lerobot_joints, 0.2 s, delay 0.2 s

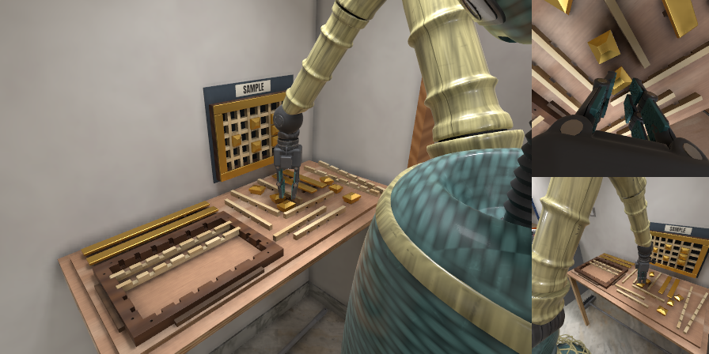R joints 159 17 -16 121 -15 -35 57, 580 -429 81, 0 1 -100, -91 -41 0, 26. Torso joints 512. Camera 96 335 533, 55 -73 -41, -81 -59 -3
{"j1.pos": 158.7, "j2.pos": 17.0, "j3.pos": -15.8, "j4.pos": 121.1, "j5.pos": -15.5, "j6.pos": -35.0, "j7.pos": 57.4, "grip.pos": 23, "t1.pos": 511.6}

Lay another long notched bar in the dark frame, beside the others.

{"j1.pos": 162.7, "j2.pos": 27.3, "j3.pos": -23.1, "j4.pos": 116.3, "j5.pos": -26.4, "j6.pos": -39.6, "j7.pos": 40.1, "grip.pos": 23, "t1.pos": 511.7}
